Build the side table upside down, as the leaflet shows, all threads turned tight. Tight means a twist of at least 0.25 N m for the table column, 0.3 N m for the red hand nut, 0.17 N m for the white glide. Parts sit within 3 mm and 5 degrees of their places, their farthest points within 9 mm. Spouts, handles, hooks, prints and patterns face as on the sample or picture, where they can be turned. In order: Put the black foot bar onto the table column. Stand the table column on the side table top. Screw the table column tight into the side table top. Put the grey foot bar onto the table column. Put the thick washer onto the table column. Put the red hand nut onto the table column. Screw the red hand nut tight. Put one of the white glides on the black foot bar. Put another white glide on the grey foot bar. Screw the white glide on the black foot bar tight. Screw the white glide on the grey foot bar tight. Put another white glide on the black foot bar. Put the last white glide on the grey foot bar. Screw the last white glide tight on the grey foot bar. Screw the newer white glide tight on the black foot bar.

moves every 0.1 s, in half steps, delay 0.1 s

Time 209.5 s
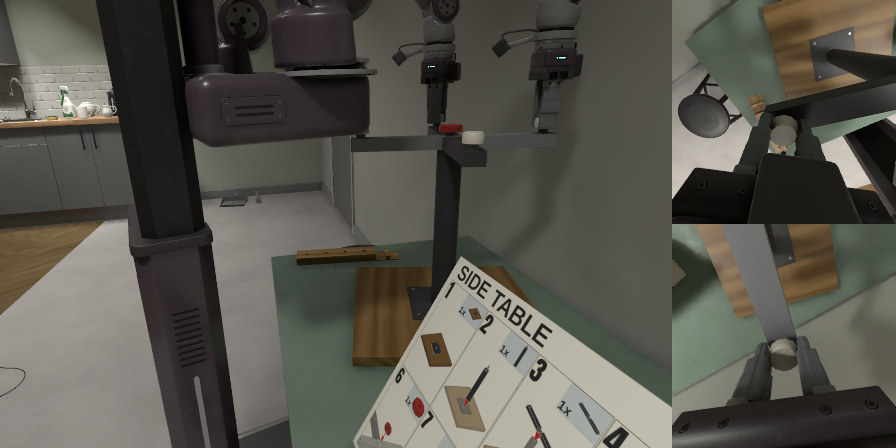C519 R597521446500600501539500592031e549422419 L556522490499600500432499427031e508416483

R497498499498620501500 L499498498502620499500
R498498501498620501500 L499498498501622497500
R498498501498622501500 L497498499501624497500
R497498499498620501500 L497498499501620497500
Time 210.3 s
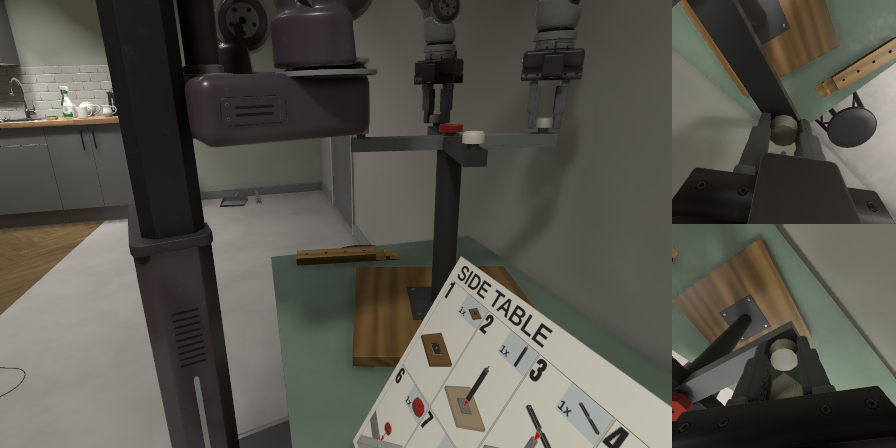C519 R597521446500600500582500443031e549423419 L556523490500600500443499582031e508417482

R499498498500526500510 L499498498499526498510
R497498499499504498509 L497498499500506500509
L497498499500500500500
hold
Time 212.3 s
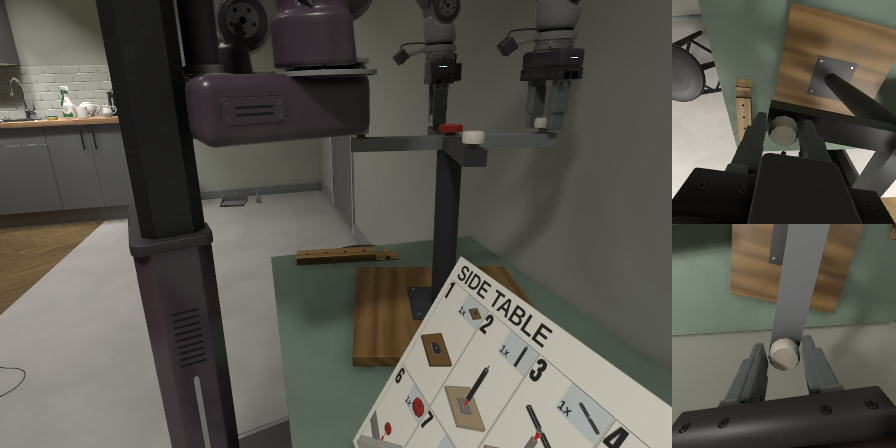C519 R597521446500600500450500587040e549423419 L556522490500600500516500401040e508416482

R498498501502378499500 L497498499498378501500
R498498501502378499500 L497498499498378501500
R497498499500380500500 L498498501500380500500
R497498499500380500500 L498500501500380500500
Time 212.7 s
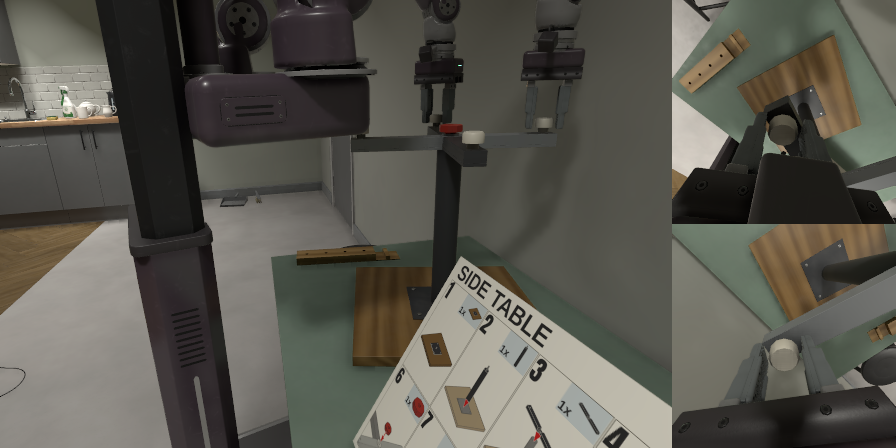C519 R597521446500600500401500516040e549423419 L556522490500600500587500451040e508416482

R497498499500386500500 L497498499499386498500
R497498499500428500500 L497498499499428498500
L497498499500474500500
hold
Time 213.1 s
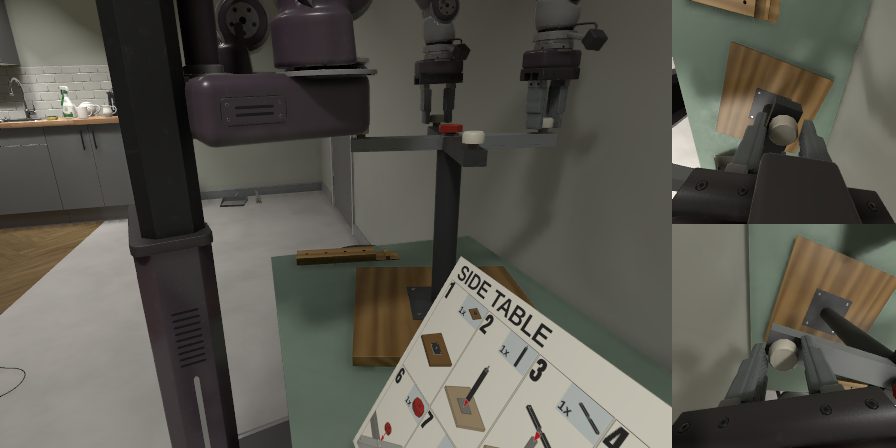C519 R597521446500600500412500452040e549423419 L556523490500600500599500514040e508416483

hold
R500498500500500500488 L498498501500500500488
hold
R497498499
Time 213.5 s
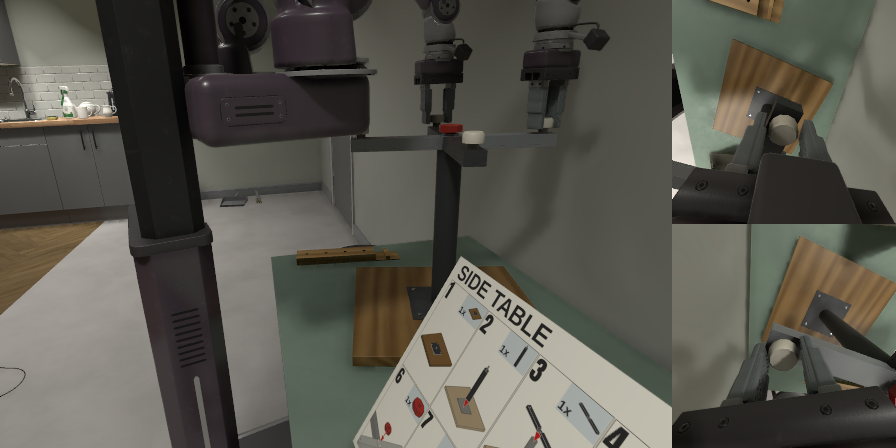C519 R597521446500600500412500452031e549423419 L556522490500600500599500514031e508416483

hold
R497498499500508500500 L497498499500508500500
R497498499500550500500 L497498499500550500500
R498498501500594500500 L497500499500594500500
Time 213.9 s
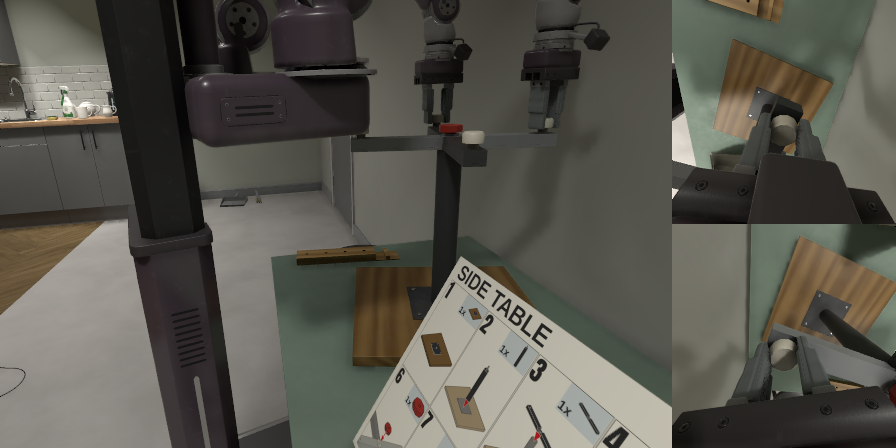C519 R597521446500600500409500458031e549423419 L556522490500600500600500508031e508416483

R498500501499616498500 L496500500500616500500
R498500501499620498500 L496498500500620500500
R498498501499622498500 L497498499502622499500
R498500501499620498500 L498500501502622499500
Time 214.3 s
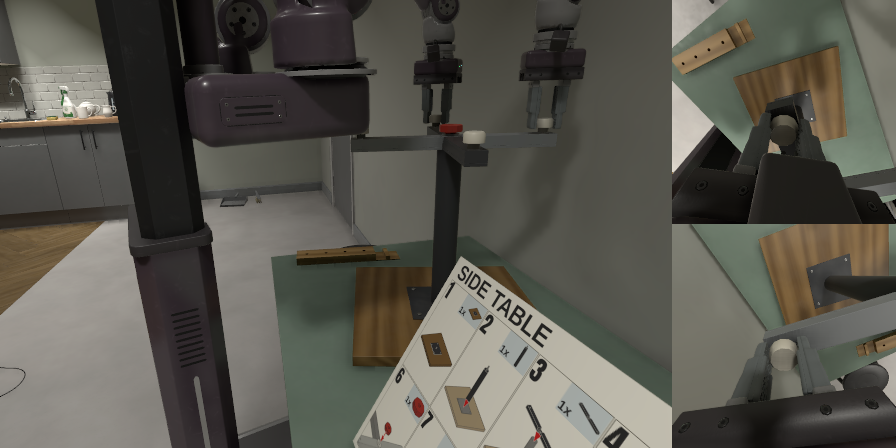C519 R597521446500600500408500540031e549423419 L556522490500600500572500431031e508416483

R498500501499622498500 L498500501500622500500
R498498501497622499500 L497498499500620500500
R500498500497620499500 L497498499502620499500
R500498500497620499500 L498498501502622499500
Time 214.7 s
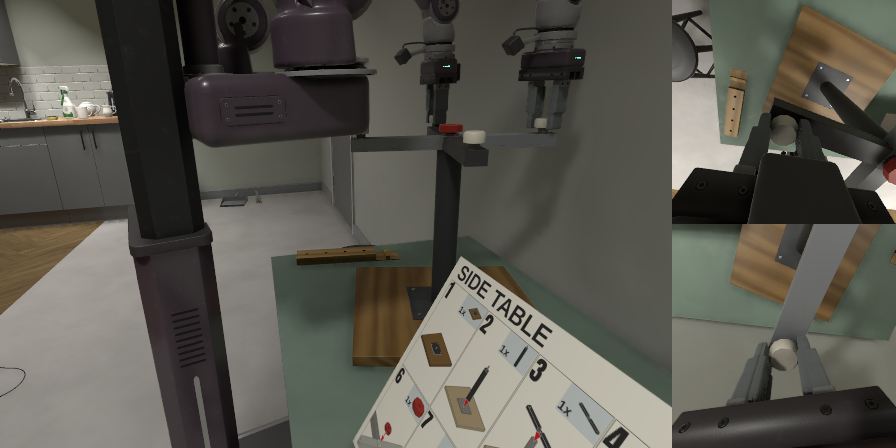C519 R597521446500600500473500596031e549423419 L556523490500600500492500400031e508416483

R500498500499620498500 L498500501500620500500
R499498498499622498500 L500500500502622499500
R499498498497622499500 L500498500502622499500
R499498498497622499500 L498498501502622499500
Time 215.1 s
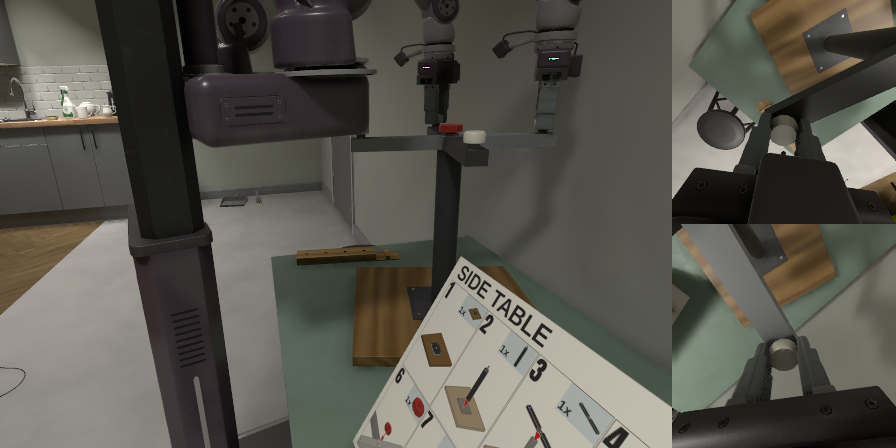C519 R597522446500600501558499582031e549423419 L556523490499600500417499444031e508417483

R500498500497622499500 L498500501501622497500
R500498500497622499500 L497500499501622497500
R499498498497620499500 L499498498502620499500
R499498498498620501500 L499498498502620499500
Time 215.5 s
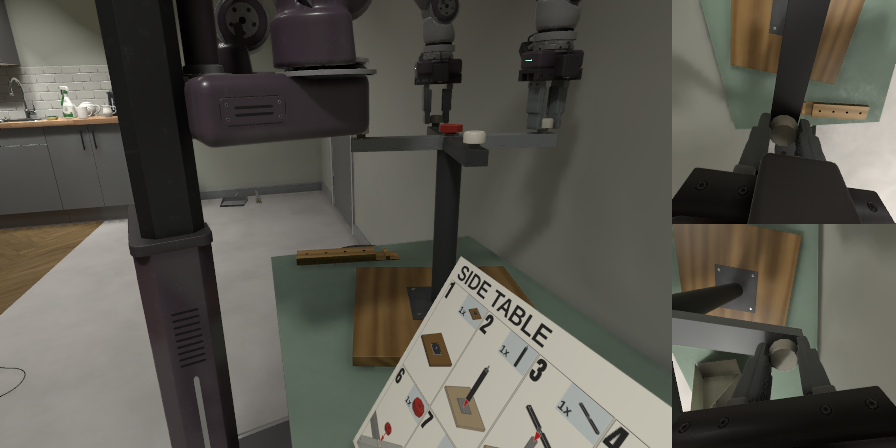C519 R597522446500600500600500507031e549423419 L556523490499600500404499529031e508417483

R499498498498622501500 L500500500501622497500
R499498498497612499500 L499500498499612498500
R499498498499572498500 L499498498500572500500
R499498498500526500510 L497498499500526500510
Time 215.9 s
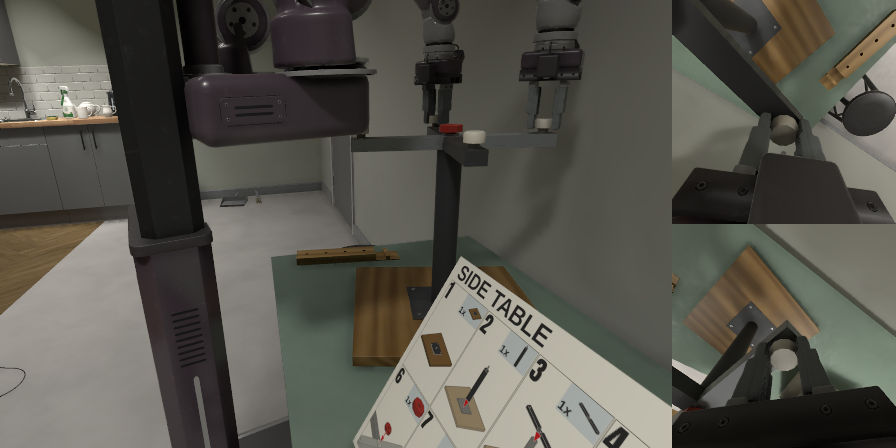C519 R597522446500600500572500431031e549423419 L556523490500600500456500590031e508417483

R499498498500504500509 L497498499500504500509
hold
hold
R496498502499492498500 L498498501499492498500
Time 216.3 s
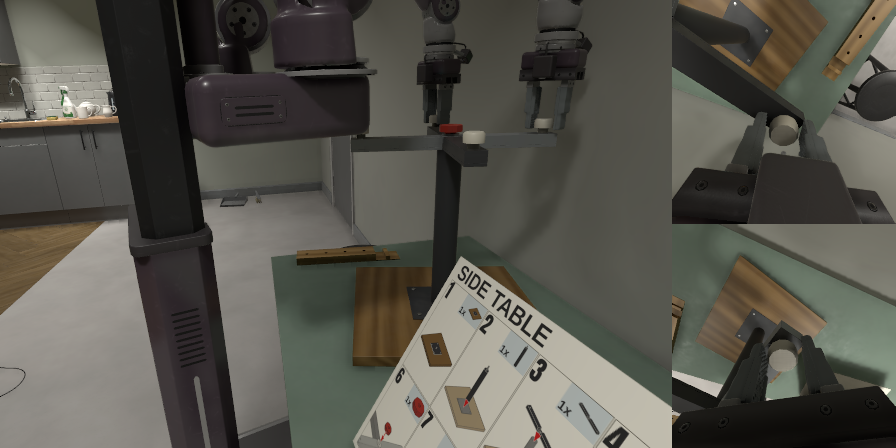C519 R598522446500600501569501427040e549423419 L556523490499600500461500592040e508417483

R496498502500450500500 L498498501499450498500
R497498499500406500500 L497498499500406500500
R497498499500386500500 L497498499500386500500
R497498499501380502500 L497498499500380500500
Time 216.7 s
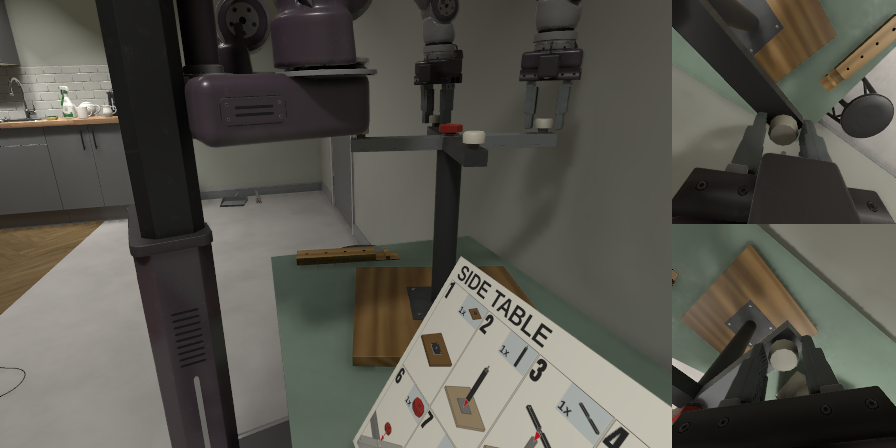C519 R598522446500600500594500466040e549423419 L556523490500600500424500565040e508416483

R497498499503380501500 L497498499498380501500
R497500499503380501500 L497498499498380501500
R497498499500378500500 L498498501500378500500
R497498499500380500500 L498498501500380500500
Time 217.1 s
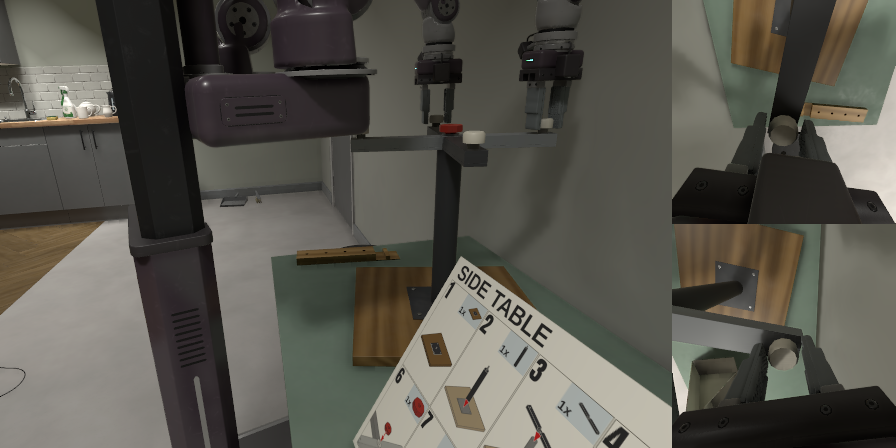C519 R597522446500600500586500551040e549423419 L556523490500600500402500482040e508416483

R497498499503380501500 L497498499500380500500
R497498499503378501500 L497498499500378500500
R498498501500380500500 L497498499498380501500
R498498501500378500500 L497498499497378499500
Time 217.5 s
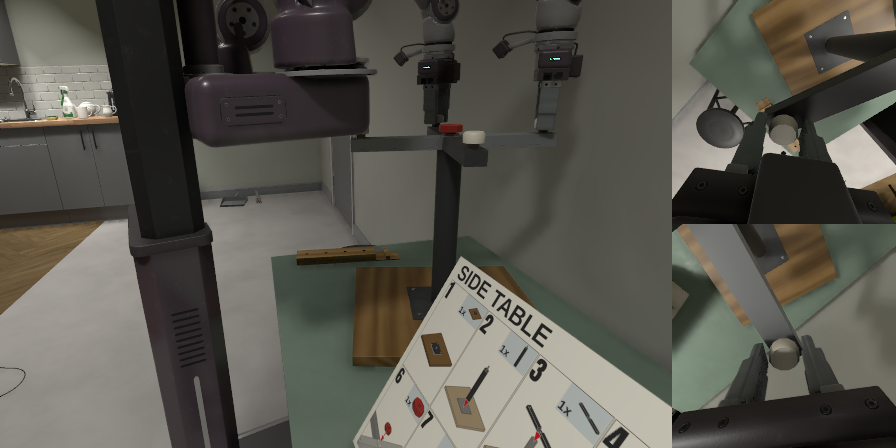C519 R597522446500600500514500599040e549423419 L556523490500600500452500412040e508416483

R498498501500378500500 L498500501500378500500
R499498498501380502500 L498500501500380500500
R497498499501380502500 L499498498500380500500
R497498499502380499500 L499498498498380501500
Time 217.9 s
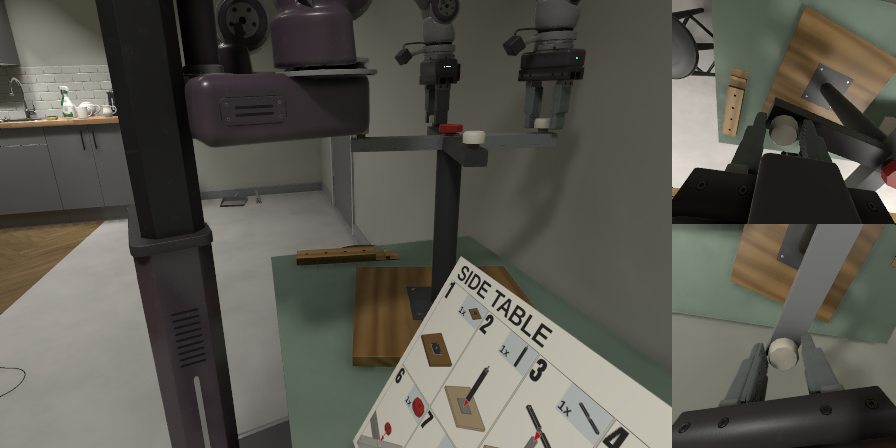C519 R597522446500600500440500580040e549423419 L556523491500600500528500404040e508416483

R497498499502378499500 L497498499497378499500
R497498499500378500500 L497498499499378498500
R497498499500378500500 L497498499500378500500
R497500499501388502500 L498498501500388500500
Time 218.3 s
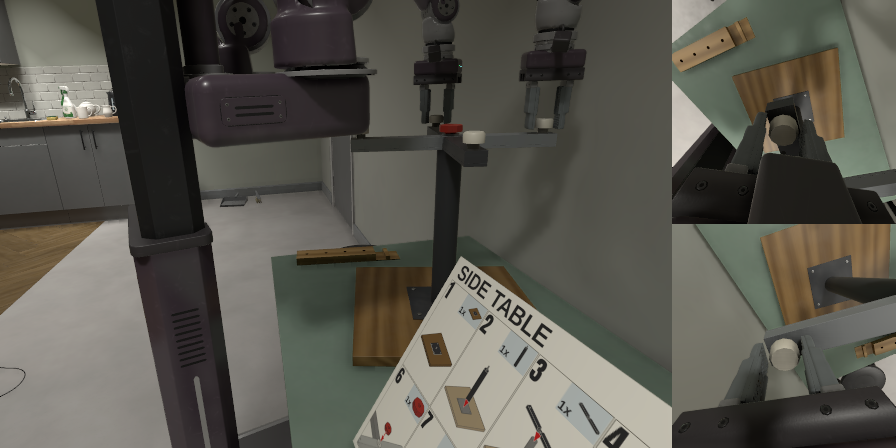C519 R597522446500600500400500493040e549423419 L556523490500600500596500471040e508416483

R497500499500428500500 L498498501500428500500
R498498501500472500500 L497498499500472500500
hold
hold
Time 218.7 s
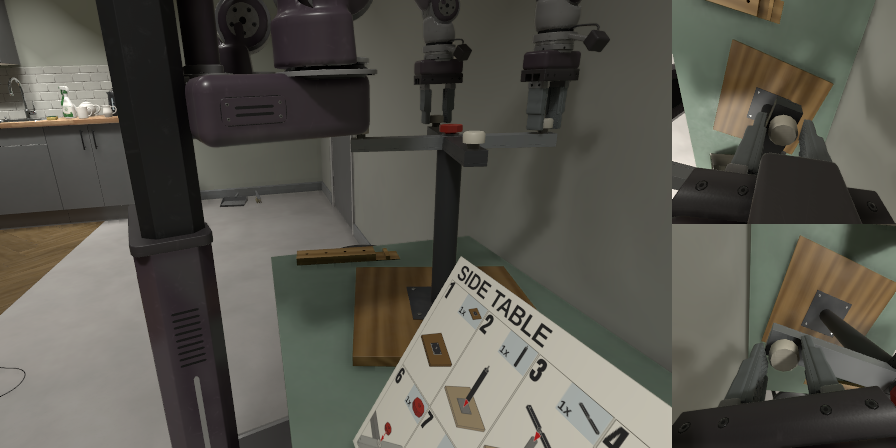C519 R597522446500600500412500452040e549423419 L556523490500600500599500514040e508416482

R499498498502502499488 L498498501500500500488
hold
R499498498500500500500
L499500498
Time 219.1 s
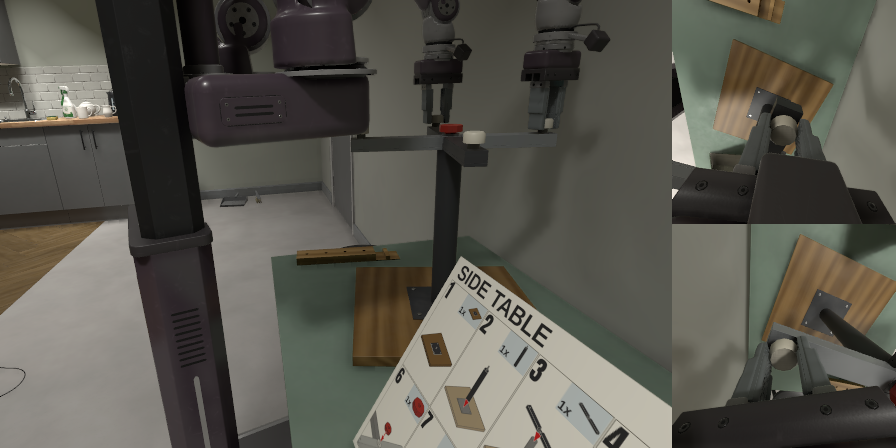C519 R597522446500600500412500452031e549423419 L556522490500600500599500514031e508416483

R497498499499508498500 L499500498500508500500
R497498499499546498500 L497498499500548500500
R499498498500588500500 L497498499500590500500
R499498498500610500500 L497500499500610500500
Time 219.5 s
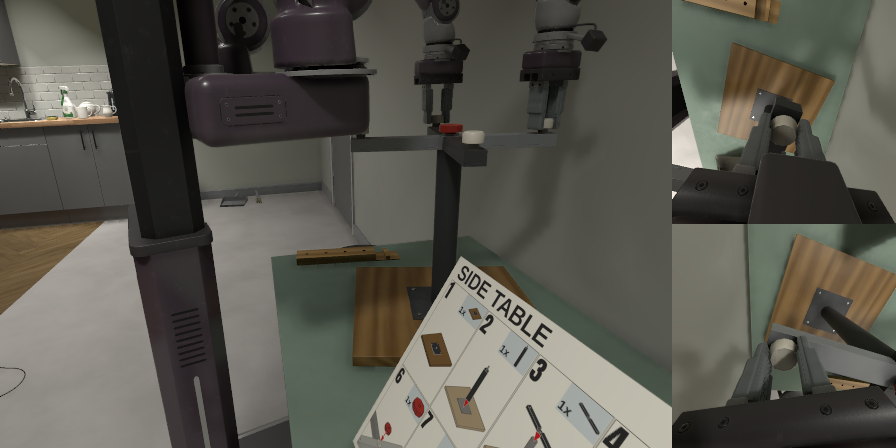C519 R597522446500600500404500473031e549423419 L556523490500600500600500491031e508416483

R497498499497614499500 L497500499500612500500
R497498499497614499500 L497500499500614500500
R497498499497616499500 L497498499502616499500
R499498498499614498500 L497498499502614499500
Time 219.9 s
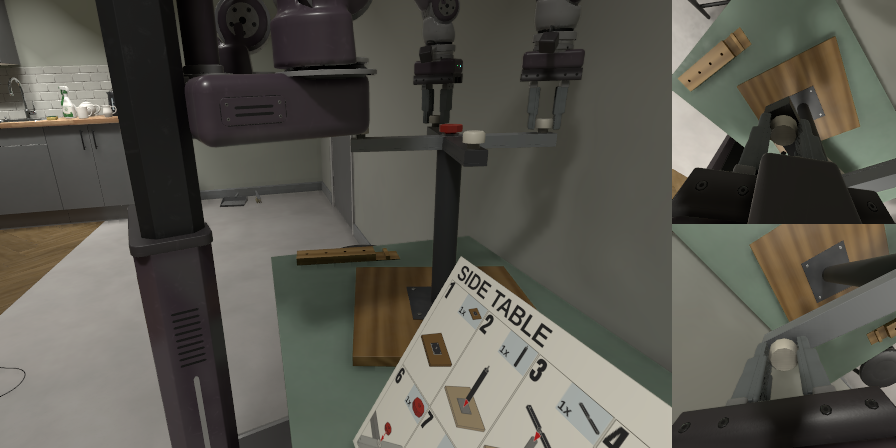C519 R597522446500600500415500553031e549423419 L556523490499600500561500420031e508416483

R499498498499616498500 L497500499502614499500
R499498498499616498500 L497500499500614500500
R499498498497614499500 L497500499500614500500
R497498499497614499500 L498498501502616499500
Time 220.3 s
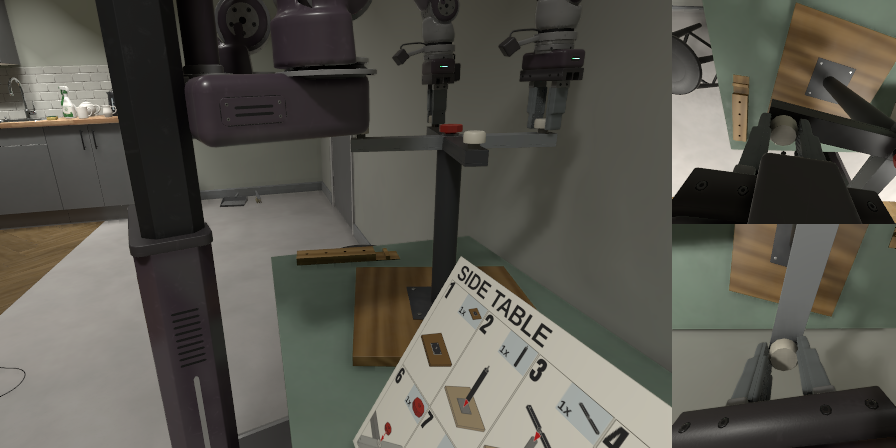C519 R597522446500600501484499599031e549423419 L556523490500600500481500402031e508416483

R497498499497614499500 L498498501502616499500
R499498498497614499500 L500500500502614499500
R499498498497614499500 L498500501502612499500
R497498499497614499500 L498500501502614499500
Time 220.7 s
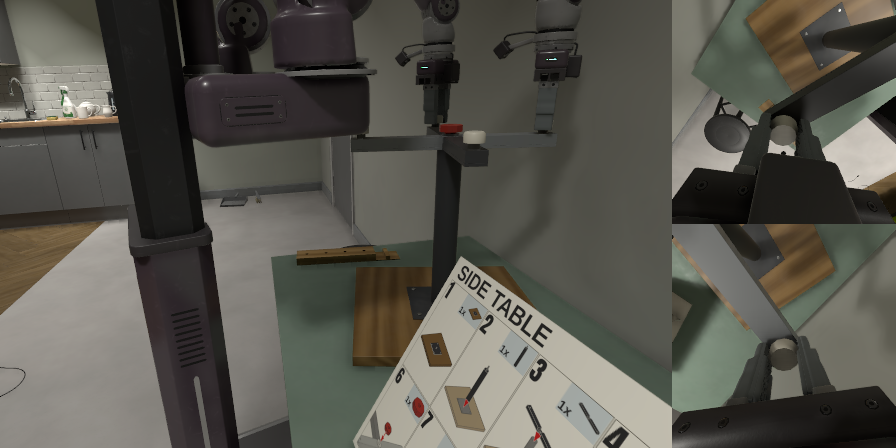C519 R597522446500600501563500578031e549423419 L556523490499600500414499449031e508417483

R497498499497614499500 L498498501502614499500
R497498499498614501500 L500498500501612497500
R497498499498616501500 L497500499501616497500
R497498499498614501500 L497500499502616499500
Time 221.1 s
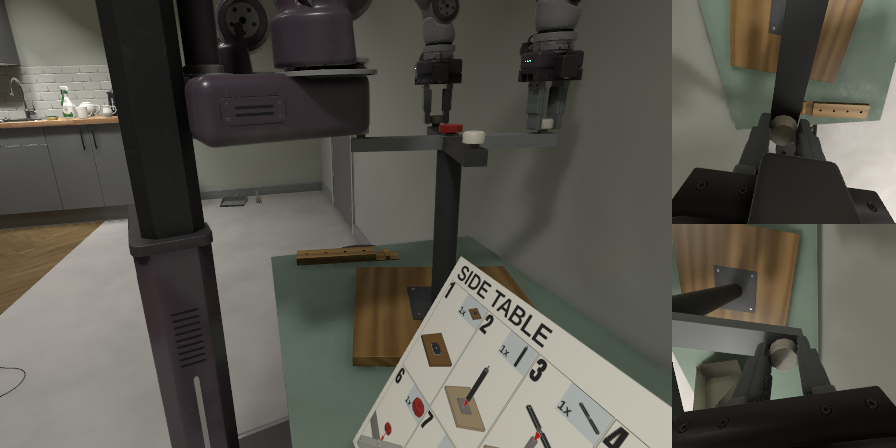C519 R597522446500600500600500505031e549423419 L556523490499600500404499529031e508417483

R497498499498608501500 L497500499502608499500
R497498499500568500500 L497498499499566498500
R497498499500526500500 L497498499500526500500
L497498499500506500500
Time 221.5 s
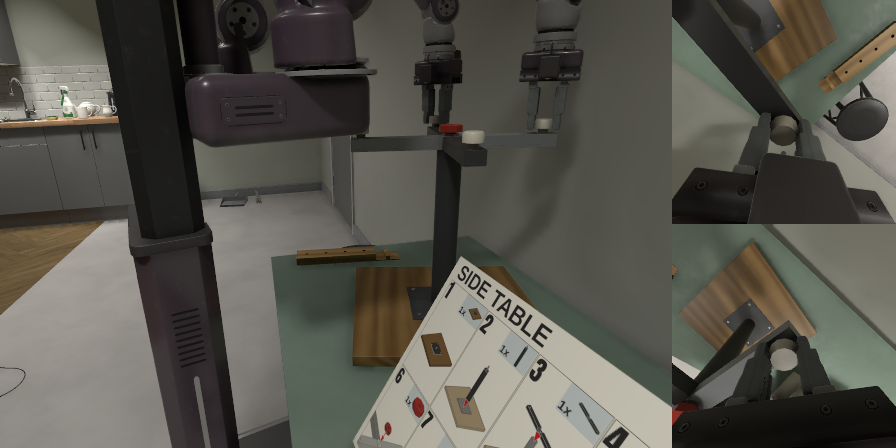C519 R597522446500600500585500447031e549423419 L556523490500600500438500579031e508416483

R498498501
R498498501500502500500
hold
R498498501500504500504 L497500499500502500494
R498498501500510500500 L497500499500508500500
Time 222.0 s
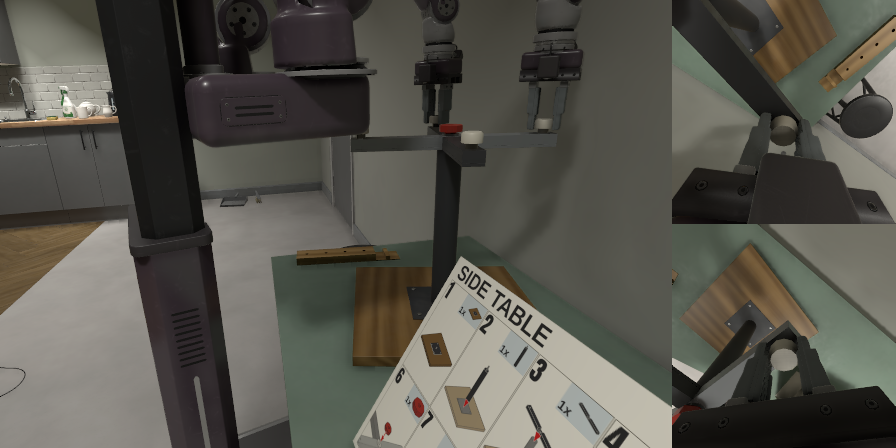C519 R597522446500600500584500446031e549423419 L556523490500600500439500579031e508416483

R498498501500514500500 L497498499500516500494
R498498501500512500500
hold
L496500502
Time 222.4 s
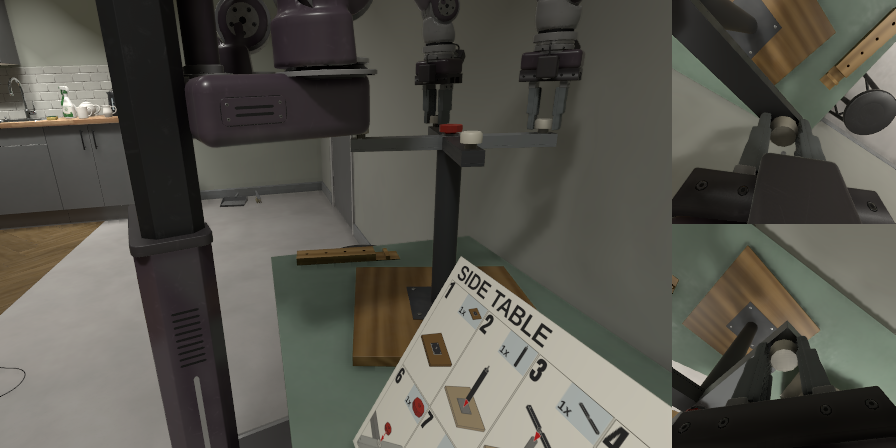C519 R597522446500600500581500442030e549423419 L556523490500600500444500583031e508416482

hold
hold
R497498499500504500500 L492498501500502500500
L490498502500500500500
hold
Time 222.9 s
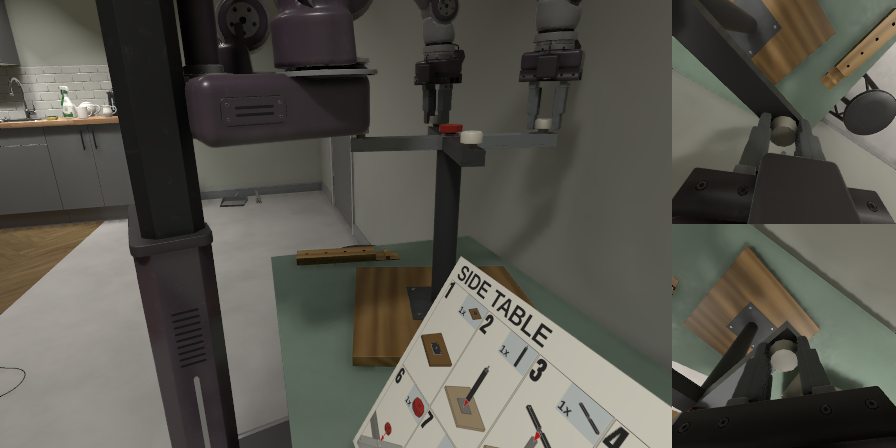C519 R597522446500600500581500441030e549423419 L556523490500600500443500582031e507416483

hold
L496498500
hold
R498498501500504500516 L496500500500504500516
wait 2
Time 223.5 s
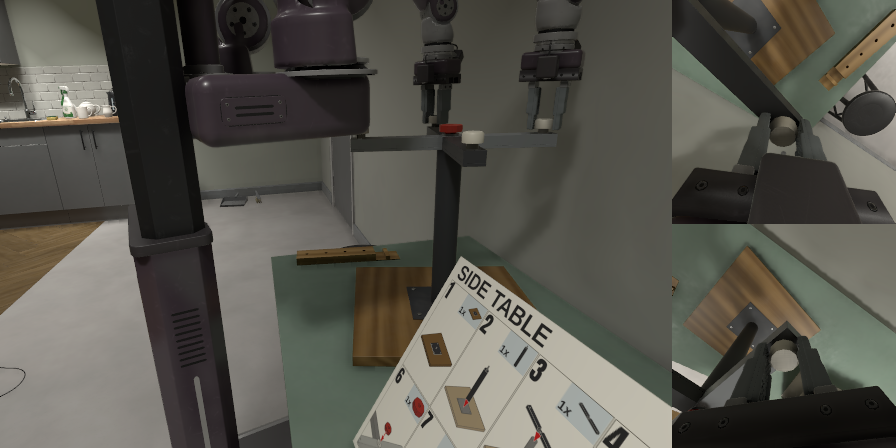C519 R598522446500600500581500441046e549423419 L555523490500600500443500582047e507416483

hold
R497496499 L498496501500500500500
R497488499500500500500 L498486501
R497474499500498500500 L497470499500498500500
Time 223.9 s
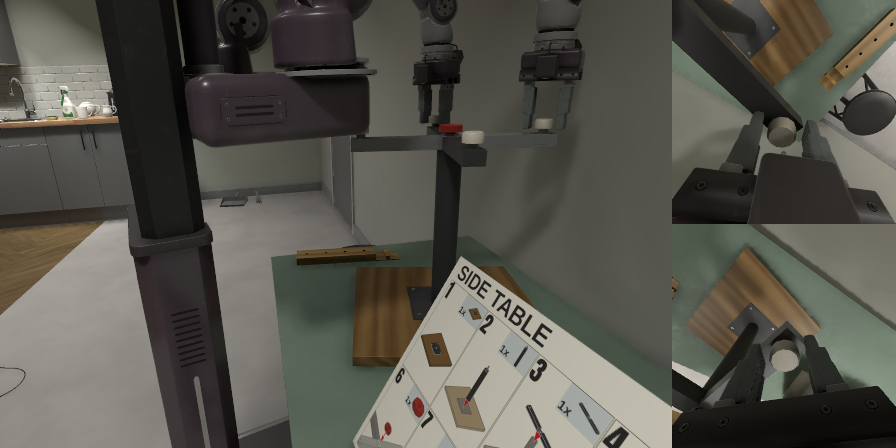C519 R598521446500600500580500440046e549423419 L555522491500600500443500583047e507416483

R497452499 L497446499
R497434497499498498516 L493426499500498500516
R487432486499500498500 L480422500
R476440476500504500500 L467432499
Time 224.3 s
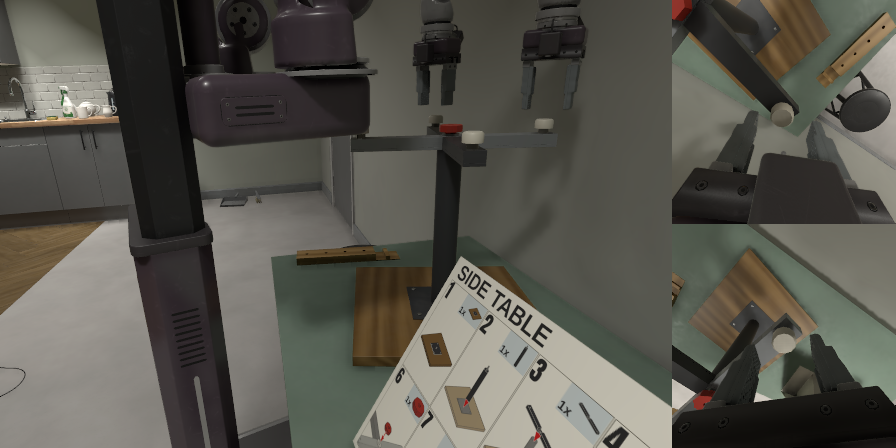C519 R597509445501600500581499441062e544416416 L554509491500600500442500582063e500409481

R474456472 L462450499498498501500
R481470476499504503500 L467466499
R488482483 L478482501
R494490492 L489490500
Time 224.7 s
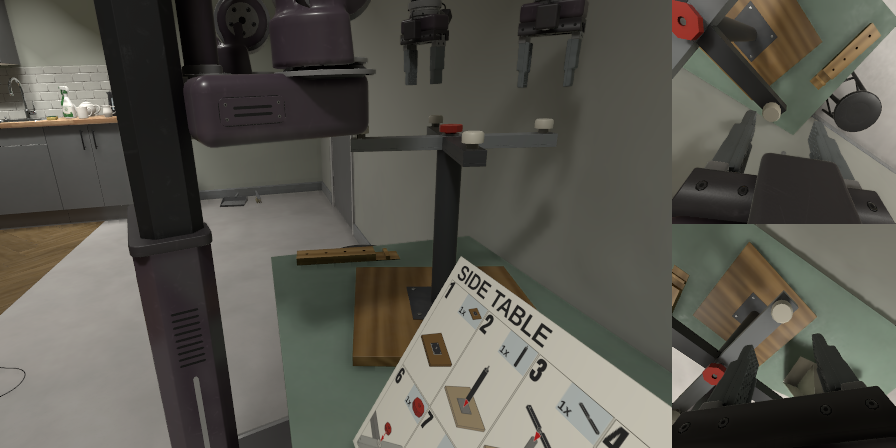C519 R592502440500600500579500439062e540411412 L547501491500600500442501581063e492404481

R496496495
hold
hold
hold
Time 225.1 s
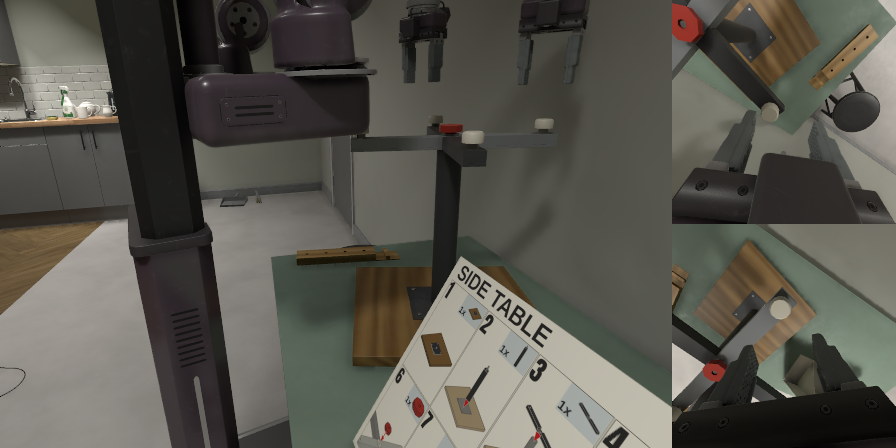C519 R592502439500600500579500439062e540410412 L547500491500600500442500581063e491403481

L497498499
hold
hold
hold
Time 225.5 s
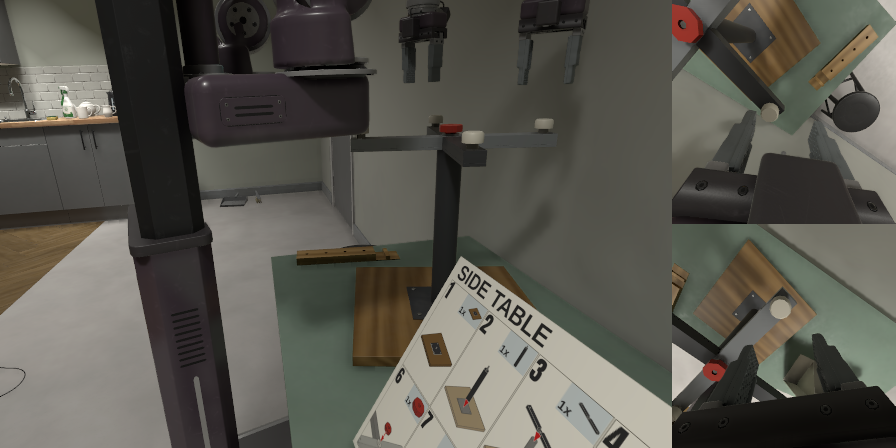C519 R592502439499600500579500439062e540410412 L547500491500600500442500581063e491403481

hold
hold
hold
hold
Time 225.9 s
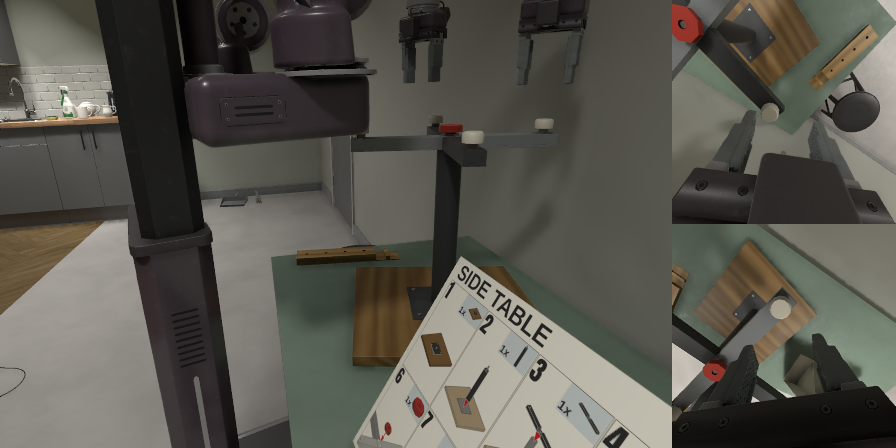C519 R592502439499600500579500439062e540410412 L547500491500600500442500581063e491403481

done
